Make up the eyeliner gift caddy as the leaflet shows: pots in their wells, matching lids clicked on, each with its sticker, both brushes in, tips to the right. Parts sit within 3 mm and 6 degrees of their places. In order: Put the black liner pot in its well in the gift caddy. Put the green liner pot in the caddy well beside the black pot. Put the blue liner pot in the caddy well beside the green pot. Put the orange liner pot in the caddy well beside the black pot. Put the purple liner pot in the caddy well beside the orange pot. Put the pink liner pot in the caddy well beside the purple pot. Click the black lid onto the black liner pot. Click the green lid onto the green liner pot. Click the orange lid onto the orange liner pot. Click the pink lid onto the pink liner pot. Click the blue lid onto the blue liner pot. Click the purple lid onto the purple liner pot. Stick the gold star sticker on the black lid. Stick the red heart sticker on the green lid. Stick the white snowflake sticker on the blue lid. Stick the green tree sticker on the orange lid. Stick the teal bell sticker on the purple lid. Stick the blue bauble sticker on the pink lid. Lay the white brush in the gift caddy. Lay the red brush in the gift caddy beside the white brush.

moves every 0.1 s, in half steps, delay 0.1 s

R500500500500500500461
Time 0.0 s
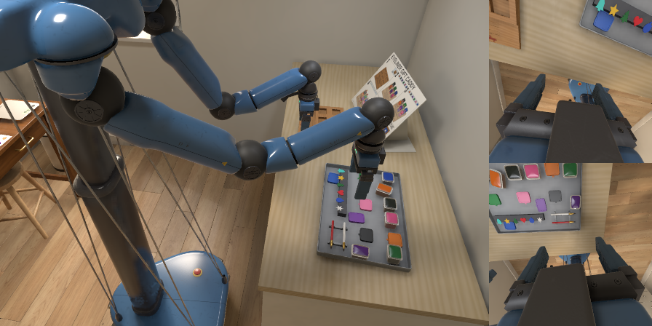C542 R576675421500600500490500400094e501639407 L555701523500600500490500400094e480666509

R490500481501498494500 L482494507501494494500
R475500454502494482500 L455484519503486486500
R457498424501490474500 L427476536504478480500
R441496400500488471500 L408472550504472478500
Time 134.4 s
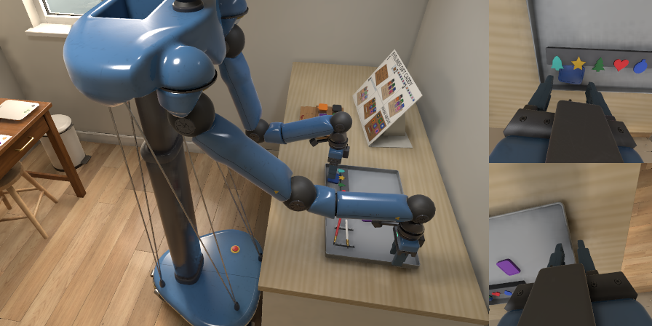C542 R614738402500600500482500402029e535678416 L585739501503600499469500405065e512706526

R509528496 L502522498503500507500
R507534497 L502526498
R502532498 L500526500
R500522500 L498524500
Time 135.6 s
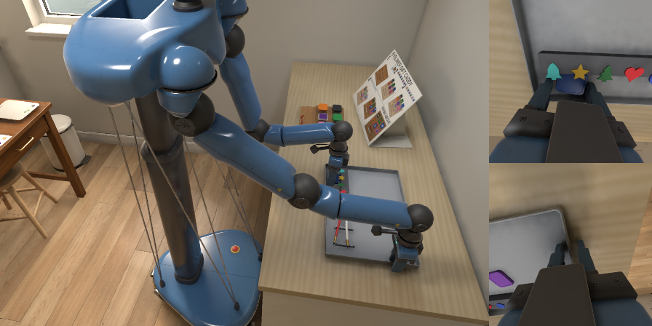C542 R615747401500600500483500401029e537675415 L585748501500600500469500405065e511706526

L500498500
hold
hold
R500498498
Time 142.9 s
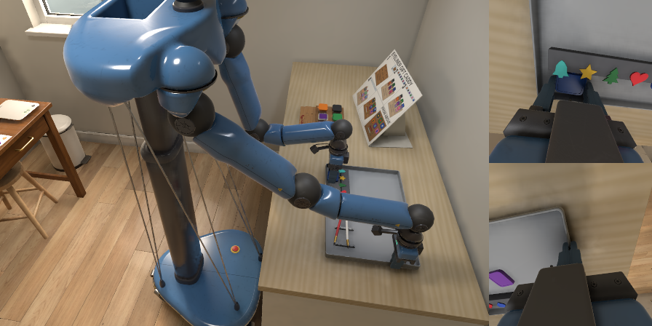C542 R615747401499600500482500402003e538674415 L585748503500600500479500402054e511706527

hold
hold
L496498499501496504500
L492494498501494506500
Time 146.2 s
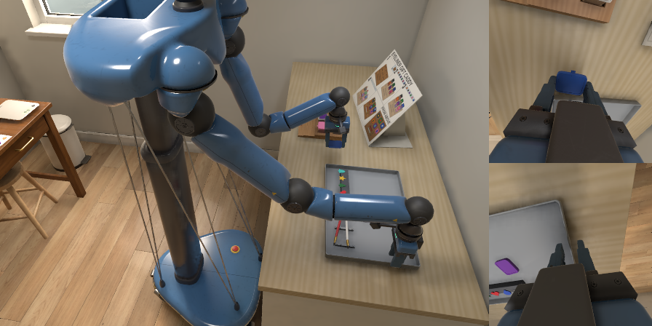C542 R610738400500600500479500402028e533680415 L594734537508600500599492488054e514705535

R393476465500524500500 L515500554498428502500
R382476459499526496500 L515498554497426504500
R378476456498526491500 L515498556495424503500
R379476454495526485500 L516498559497424504500
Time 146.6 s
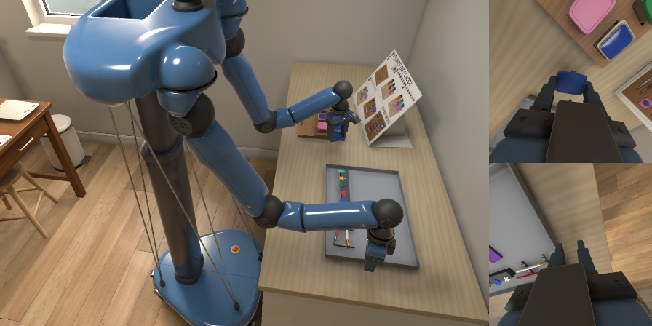C542 R587733392503600499462500407028e514695415 L598734549505600501590495543054e519704538

R379476454492526480500 L516500559497424505500
R381478455492528480500 L517500557497424505500
R381478455493528484500 L517500557499424506500
R381480453492526488500 L515500556499430504500
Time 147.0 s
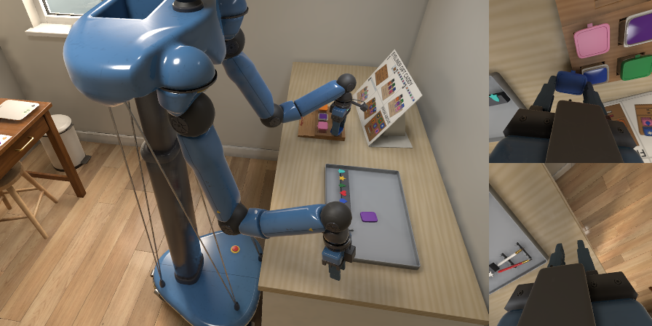C542 R560727383517598492445503417028e490706418 L601734562501600500551500586054e526700543

R380482450494526491500 L515502554500440500500
R384484451493528494500 L512504541502464498500
R390486450492526498500 L508506528
R406490452494520501500 L503506513500498500500
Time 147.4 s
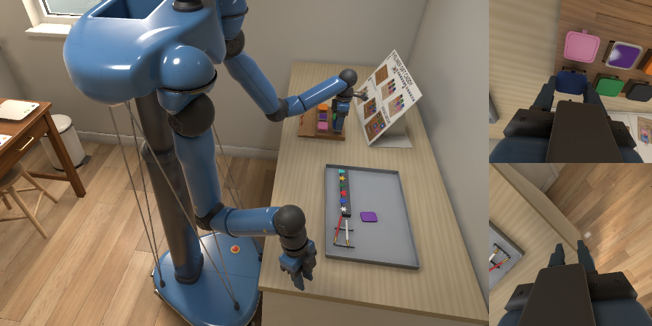C542 R535723373522596483430503429028e472710425 L604735572500600500517500598054e531697548

R425494456495516503500
R452498467
R472502478497504504500
R486502489
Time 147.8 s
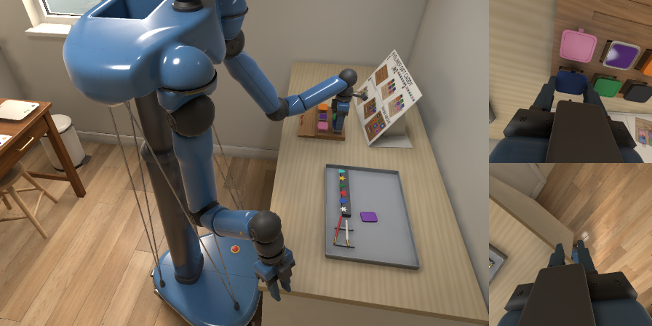C542 R521722366519596479423501436028e467710428 L605735573500600500517500599054e531697549

R495500497
hold
hold
L502502498
L505506497
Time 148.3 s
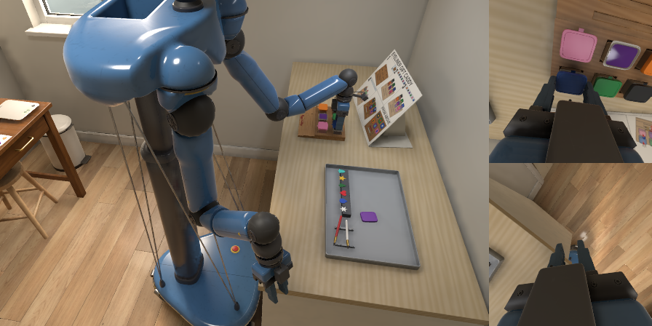C542 R519722365518596478423500436028e466710429 L605735573500600500517500599054e531697549

L504508499
L502510500
L500514500
L500518500
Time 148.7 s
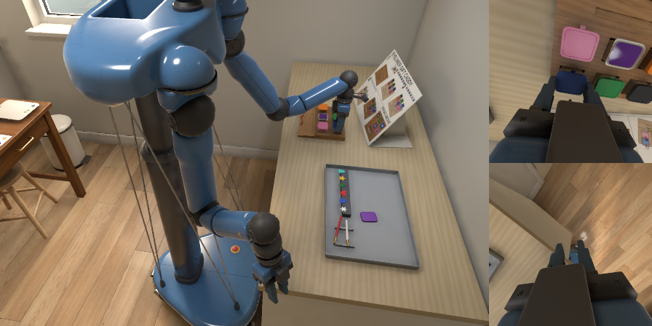C542 R520722365518596478423500436028e467710429 L606737573500600500517500599054e532696549

L500520500
L500524500
L498526500
hold
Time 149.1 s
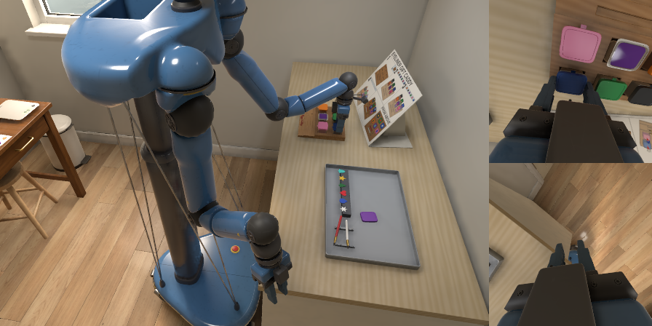C542 R519722364518596478423500436028e466710429 L606739573500600500517500599054e531696549

hold
L500514500
R504498501 L500504500
L500496500
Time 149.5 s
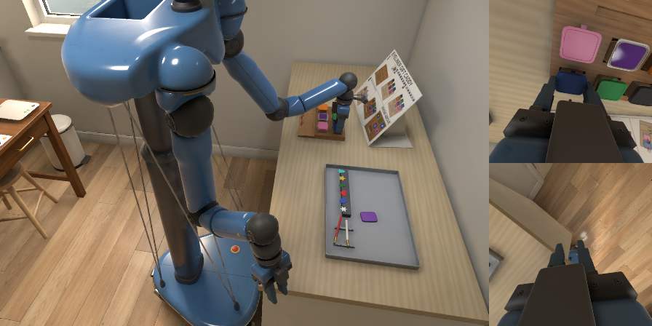C542 R519722364518596478423500436028e466710429 L606739573500600500517500599054e531697549

L500488500
hold
L500492500
hold
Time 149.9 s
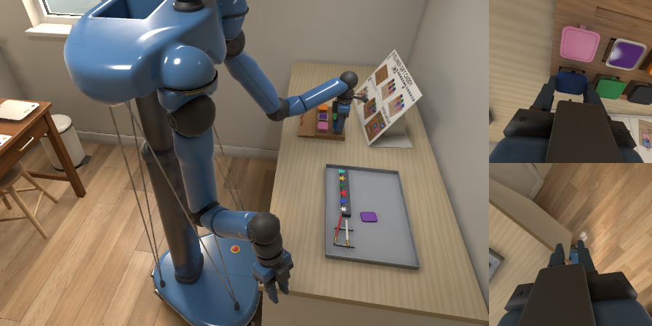C542 R520722364518596478423500436028e467710428 L606737573499600500517500599054e532697549

hold
L500500500
hold
hold
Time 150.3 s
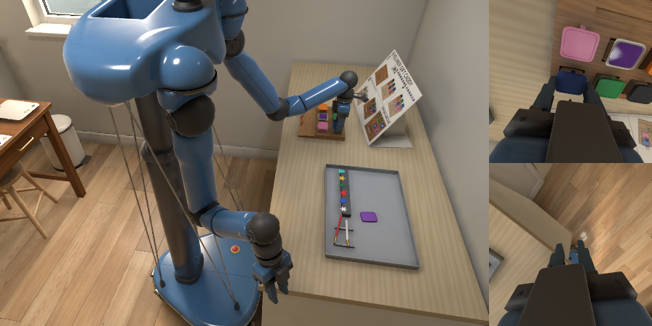C542 R520722364518596478423500436028e467710428 L606737573500600500517500599054e532696549

L500504500
L500510500500500500510
hold
hold
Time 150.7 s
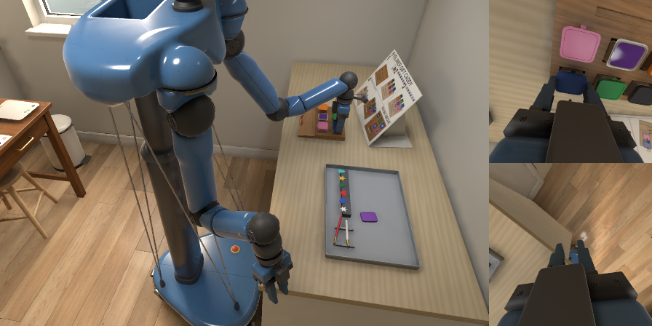C542 R520722364518596478423500436028e467710429 L606738573500600500517500599054e531697549

hold
hold
hold
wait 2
L500492500
